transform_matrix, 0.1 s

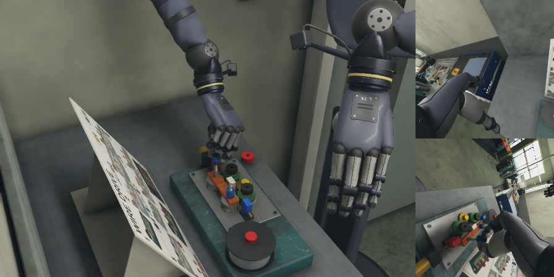R 250 -321 1023, 36 -18 -92, 46 89 1, 6, tips 15 32 124, 16 60 126, 7 45 62, -10 42 56, -22 42 51. L 503 -78 1239, 0 0 -100, -100 0 0, 96, tips 15 12 123, 21 -106 124, 4 -106 125, -13 -107 122, -28 -104 102. Camera 1074 -126 1739, -76 -20 -62, -26 97 0
right matrix: -0.813 0.458 0.360 0.250 0.421 0.889 -0.180 -0.321 -0.403 0.005 -0.915 1.023; gripper: 0.006; thumb: 0.015 0.032 0.124; index: 0.016 0.060 0.126; middle: 0.007 0.045 0.062; ring: -0.010 0.042 0.056; little: -0.022 0.042 0.051
left matrix: 0.000 -1.000 0.000 0.503 -1.000 0.000 0.000 -0.078 0.000 0.000 -1.000 1.239; gripper: 0.096; thumb: 0.015 0.012 0.123; index: 0.021 -0.106 0.124; middle: 0.004 -0.106 0.125; ring: -0.013 -0.107 0.122; little: -0.028 -0.104 0.102

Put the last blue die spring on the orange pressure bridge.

right matrix: -0.813 0.458 0.359 0.249 0.421 0.889 -0.180 -0.321 -0.402 0.005 -0.916 1.017; gripper: 0.000; thumb: 0.016 0.040 0.122; index: 0.017 0.052 0.122; ring: -0.011 0.042 0.056; little: -0.021 0.041 0.052
